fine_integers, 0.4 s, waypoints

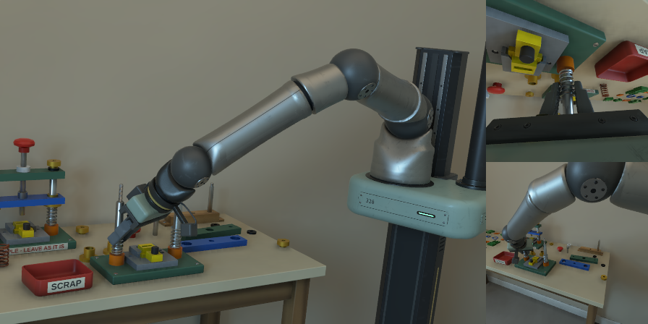R 690 -292 875, 11 -66 -74, 99 17 0, 23. Base. Camera 1639 654 1304, -80 -56 -19, -59 80 9
68975,-29249,87482,16210,19164,-6193,2287,0,0,0

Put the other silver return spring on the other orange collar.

68963,-29246,87439,16210,19173,-6185,3587,-25,-32,7
